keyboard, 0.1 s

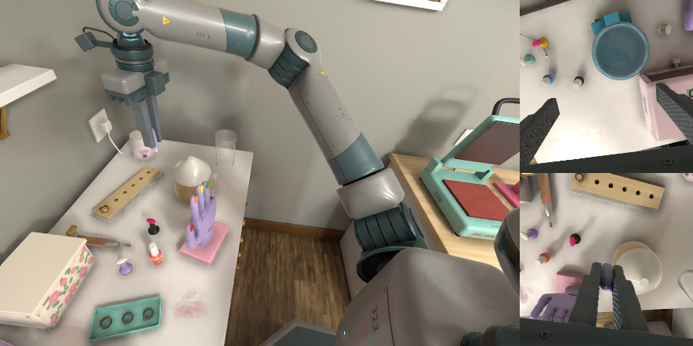R -211 340 461, 0 100 1, 27 -1 96, 15. L -340 324 -227, 0 100 0, 20 0 98, 128. Base. Camera 593, 8 67 74, 99 -12 0

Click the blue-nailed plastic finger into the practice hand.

R> d14 r6 s7 e11 x15
